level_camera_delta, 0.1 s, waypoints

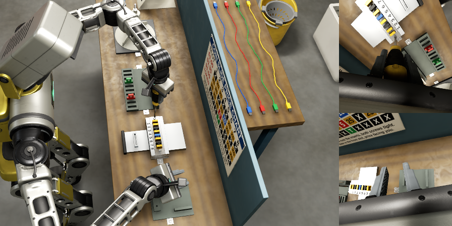R 132 1149 466, 61 65 45, 38 26 -89, 30. L 41 1142 777, 0 100 0, -75 0 66, 33. Base. Camera 2166, 7 85 53, 100 -8 0

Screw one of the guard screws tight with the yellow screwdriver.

R499500501500499500500 L501499501500419500467 B500500500
